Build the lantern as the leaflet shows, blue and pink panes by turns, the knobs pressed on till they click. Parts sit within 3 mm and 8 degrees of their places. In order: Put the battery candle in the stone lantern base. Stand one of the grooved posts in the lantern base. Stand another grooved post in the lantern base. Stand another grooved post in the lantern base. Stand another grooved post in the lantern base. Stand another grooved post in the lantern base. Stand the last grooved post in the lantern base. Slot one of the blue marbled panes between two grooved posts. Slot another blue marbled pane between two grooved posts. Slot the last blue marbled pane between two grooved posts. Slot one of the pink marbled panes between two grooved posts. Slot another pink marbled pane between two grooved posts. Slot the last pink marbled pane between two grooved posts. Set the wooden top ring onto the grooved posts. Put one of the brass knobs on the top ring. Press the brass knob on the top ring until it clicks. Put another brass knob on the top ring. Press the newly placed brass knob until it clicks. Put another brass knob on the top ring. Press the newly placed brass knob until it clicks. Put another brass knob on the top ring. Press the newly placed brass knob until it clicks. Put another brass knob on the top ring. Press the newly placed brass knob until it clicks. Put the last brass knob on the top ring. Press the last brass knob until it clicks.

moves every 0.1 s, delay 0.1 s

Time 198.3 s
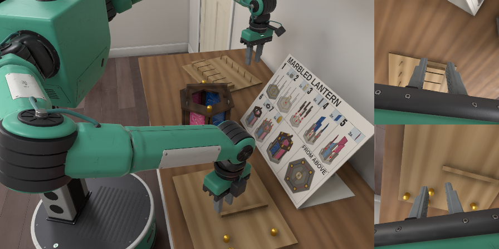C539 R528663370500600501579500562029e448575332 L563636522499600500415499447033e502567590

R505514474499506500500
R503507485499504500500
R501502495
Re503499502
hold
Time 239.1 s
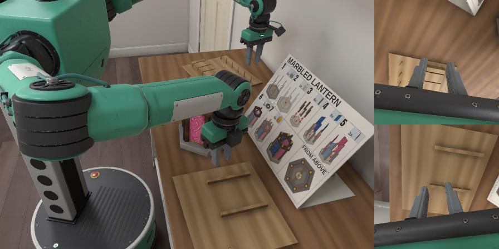C539 R526644395500600501582499557029e455565340 L563636522499600500415499447033e502568590

R505526452
R505526452e490515490
R505526452e492514492
R505526453e494513494
R504525455
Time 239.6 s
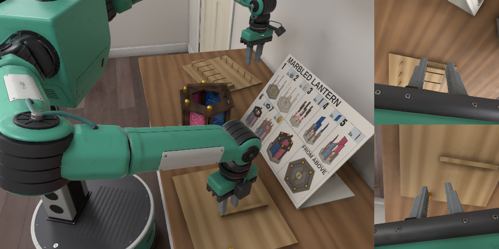C539 R529660366500600501582499557029e447575332 L563636522499600500415499447033e502568590

R503520462
R502514473
R501507485
R500502495
hold
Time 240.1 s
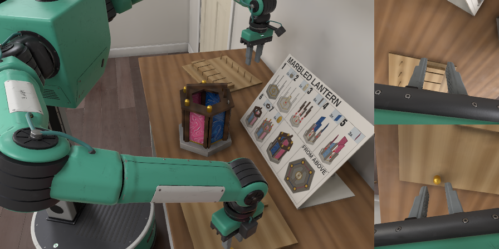C539 R531667354500600501582499557029e445580330 L563636522499600500415499447033e502568590

hold
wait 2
R499498502
hold
hold
R500499501
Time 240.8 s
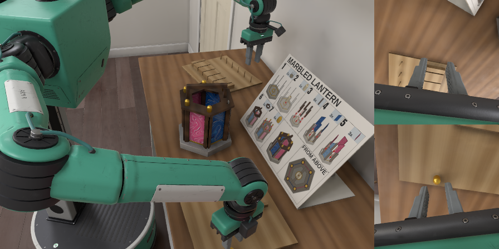C539 R531667354500600500582499557029e446580330 L563636522499600500415499447033e502568590

hold
R499500501
R499506500
R499514500
R499521500
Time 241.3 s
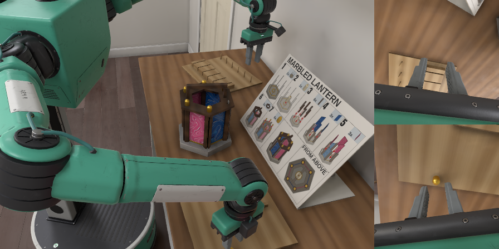C539 R531669354500600501582499557029e446581331 L563636522499600500415499447033e502568590

R499523500
R499518500
R499511501
R499504501
hold
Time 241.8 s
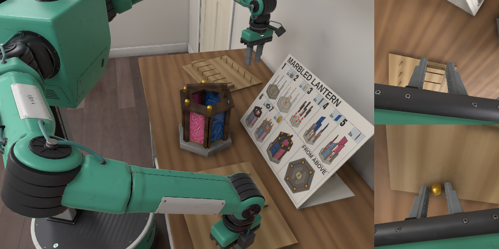C539 R531679354500600501582499557029e448585331 L563636522499600500415499448033e502568590

hold
R499499500500500500471
hold
hold
hold
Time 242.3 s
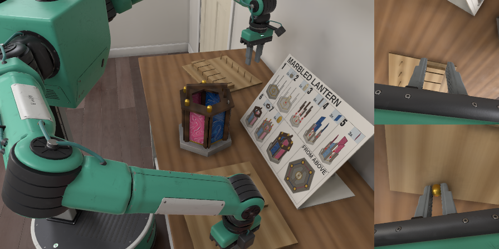C539 R531679354500600501582499557015e448585331 L563636522499600500415499447033e502568590

R499499501
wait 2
R499490501
R499480503
R500470513e501485502
R500465526
R501462536
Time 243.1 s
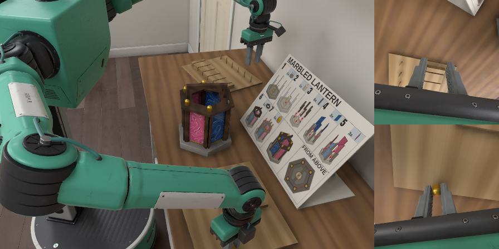C539 R531670357501600501582499557015e447579332 L563636522499600500415499447033e502567590

R501462540
R501463542
R501463542e514481513
R501464543e515480515
R501465544e516482516
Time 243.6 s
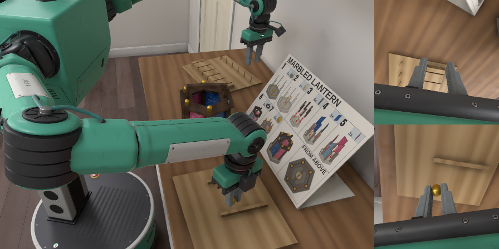C539 R532651379501600500582499557015e452570337 L563636522499600500415499447033e502568590

R501468546e518484518
R501471547e520485520
R501474549e521485522
R501477550e522485525
R501480551
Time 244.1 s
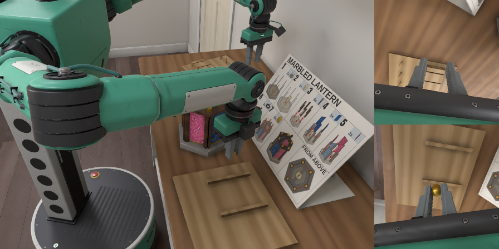C539 R533635404500600501582499557015e462560347 L563636522499600500415499447033e502567590

R501483552
R502486553
R502489554500500499500e525491535
R501493554e524492537
R501496554e524496538
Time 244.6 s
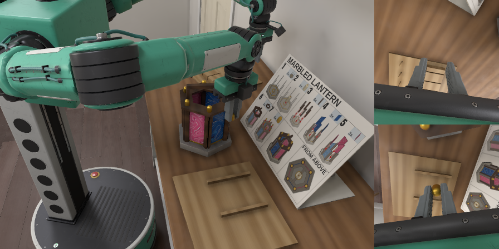C539 R534628432501600500582499557015e474555364 L563636522499600500415499447033e502568590

R501498552e523499538
R501499547e520500536
R500500536
R500500523
R499499510
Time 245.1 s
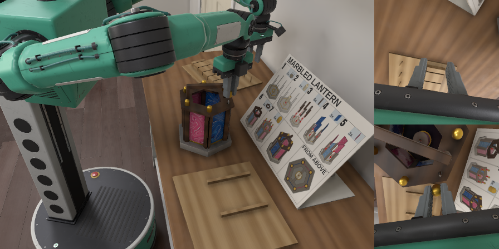C539 R534628455500600500582500557015e482554379 L563636522499600500415499447033e502568590

hold
hold
R499499499
hold
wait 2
R498499498
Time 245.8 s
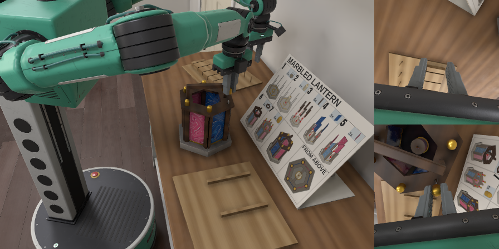C539 R535628458501600501582499557015e483554381 L563636522499600500415499447033e502567590

hold
R499499498
hold
hold
R499507500
R499514500
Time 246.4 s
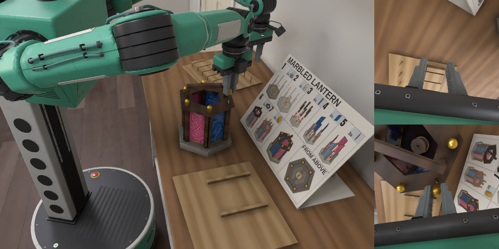C539 R535628457501600501582499557015e483554381 L563636522499600500415499447033e502568590

R499516499
R499512499
R498510499
R498508500500500500510
R499505500500500500506
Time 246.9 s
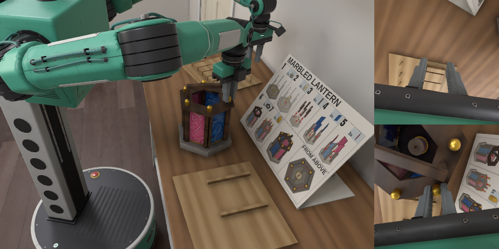C539 R535636457501600500582499557015e485558381 L563636522499600500415499447033e502567590

hold
hold
R498498499
R498494499
R499489499
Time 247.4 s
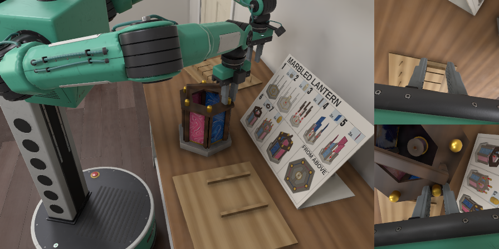C539 R535636457501600500582499557021e485558381 L563636522499600500415499447033e502568590

R499487500
R499488500
R499492499
hold
hold
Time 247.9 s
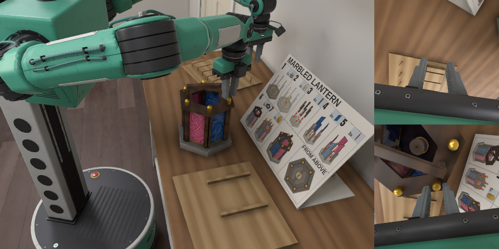C539 R535631458501600500582499557021e484556381 L563636522499600500415499447033e502568590

R499500499500500500487
hold
hold
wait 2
R498503499
R498508499e502503502
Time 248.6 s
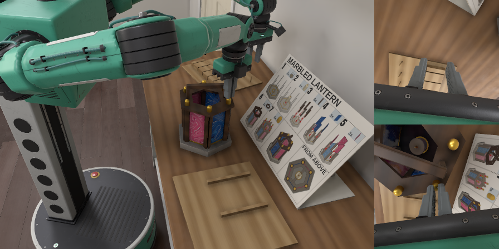C539 R535632457500600500582499557006e484557381 L563636522499600500415499447033e502567590

R499510499
R499511499
R499511499
R499510499500500500514
hold
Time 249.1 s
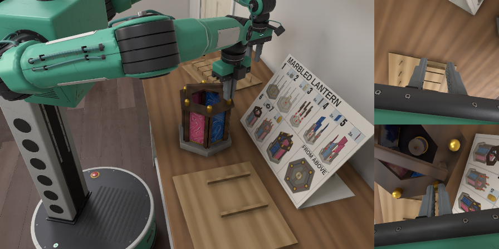C539 R535633458501600500582499557007e484557381 L562636522499600500415499448033e502567590

R499510499500500501500
hold
hold
R497497500500500499480
hold
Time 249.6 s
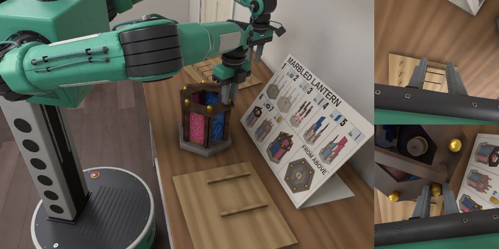C539 R535636458501600500582499557020e484558381 L563636522499600500415499447033e502567590

hold
hold
R499499499
R499498499
R499497499
R499496499
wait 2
R499496499500500500510
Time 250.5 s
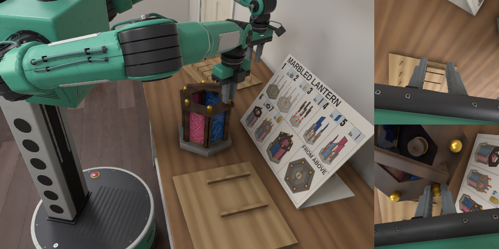C539 R535636458501600500582499557015e484558381 L563636522499600500415499447033e502567590

R499496499500500500509
hold
hold
R499496499
R499489499
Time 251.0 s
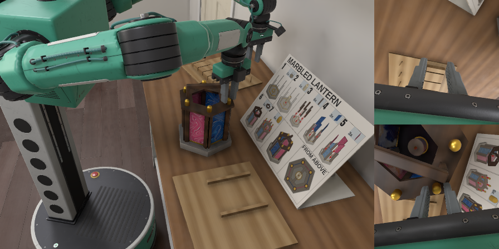C539 R535635457501600500582499557024e484557381 L563636522499600500415499447033e502567590

R499478499
R498467499
R497464489500500500526
R496470472e485488480
R495477458e481491471
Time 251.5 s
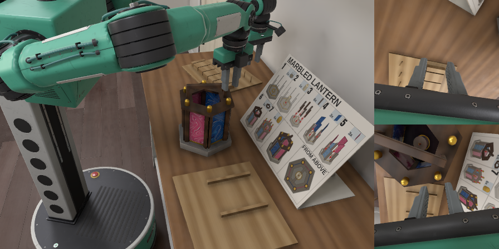C539 R534621455501600500582499557040e481552379 L563636522499600500415499447033e502567590

R494479454e479494468
R494481457e480497471
R495482460e481498475
R495485468
R496488477
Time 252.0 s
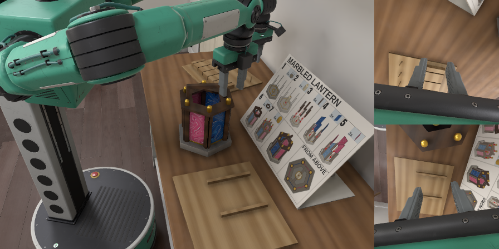C539 R532611432501600501582499557050e470549364 L563636522499600500415499447033e502568590

R498493487
hold
R499499499
hold
hold
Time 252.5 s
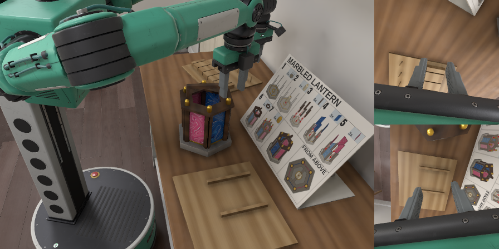C539 R532609428501600500582499557050e467548360 L563636522499600500415499447033e502568590

hold
hold
hold
hold
hold
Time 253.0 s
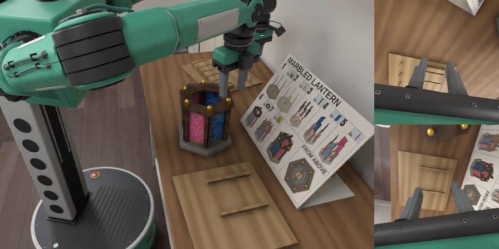C539 R532609428501600500582499557050e467548360 L563636522499600500415499448033e502568590

done
